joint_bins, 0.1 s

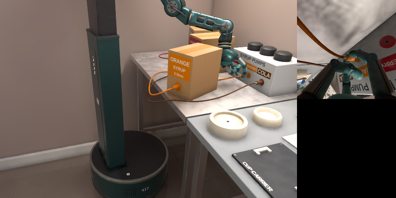R joints 47 29 50 -21 -74 -32, 437 -412 871, 48 -36 -80, 87 6 50, 25, tips 0 29 106, 14 8 151, -14 8 150. Torso joints 821. Base. Camera -418 -1195 1290, 38 81 -45, 91 -42 0

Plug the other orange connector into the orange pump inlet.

127 133 119 127 132 131 17 128 128 128 128 128 128 128 128 128 128 128 128 128
